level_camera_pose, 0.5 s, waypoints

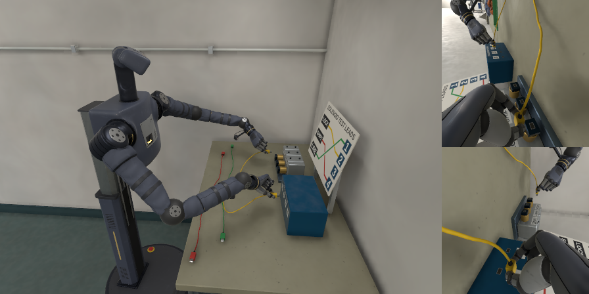R 236 762 990, 76 65 -8, 10 0 99, 6, tips 15 32 124, 16 61 125, 7 45 62, -10 42 56, -22 41 51. L 271 761 1412, 76 64 -5, 7 0 100, 6, tips 15 -32 124, 15 -61 125, 7 -45 63, -11 -42 56, -22 -41 51. Base. Camera 856, 0 46 89, 100 0 0
R559691498576565492510500599006t500500500i500500500m500500500r500500500l500500500 L568690603576564495507500600006t500500500i500500500m500500500r500500500l500500500 B500500500

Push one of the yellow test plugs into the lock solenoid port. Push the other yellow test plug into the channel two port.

R559691499576565493509500600000t503517494i503483494r500501499l500500501 L568691603576565494508500600000t502482494i503517494l501500501
